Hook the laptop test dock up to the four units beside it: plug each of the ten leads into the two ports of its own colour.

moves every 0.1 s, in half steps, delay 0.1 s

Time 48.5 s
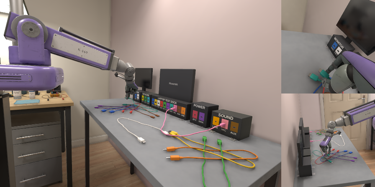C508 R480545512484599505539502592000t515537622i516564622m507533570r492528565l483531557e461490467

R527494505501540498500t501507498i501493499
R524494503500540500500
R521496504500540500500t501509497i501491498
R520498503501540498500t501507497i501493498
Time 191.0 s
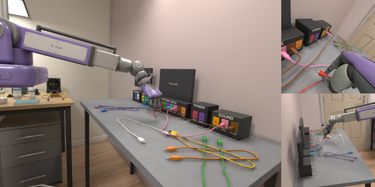C508 R523545432515598516560504420000t517541621i517561622m507532570r492528564l483531556e472490440

R610498425500542500500t504518492i502478492
R603500437498524499500t504520490i504476491
R584502463498500499500t502521490i504477492
R555504487499482497500t500521490
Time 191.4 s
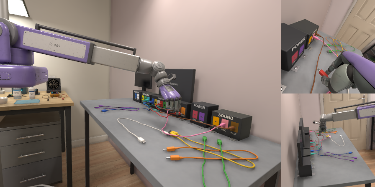C508 R545545418518598511536504407000t520540621i516560622m507532570r492528564l483531556e498491434

R528504504499478497500
R507500507499482497500
R500498504t499518493i500479493
R497498501t499510496i498487496m500500499
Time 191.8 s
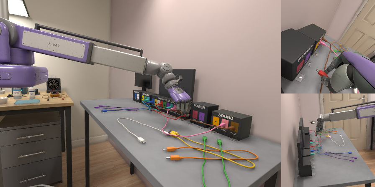C508 R553546417517598513547504412000t519540621i520561622m507532570r492528564l483531556e503492432

Rt499508497i498492497
Rt500511496i501494499
R502498501
R510500506500494500500
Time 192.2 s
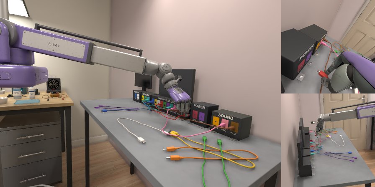C508 R552546417517598513548503412000t518538622i516559622m507532569r492528564l483531556e502492431

R520502513500488500500
R529504518500482500500
R534506521501482498500
R528504520501484498500
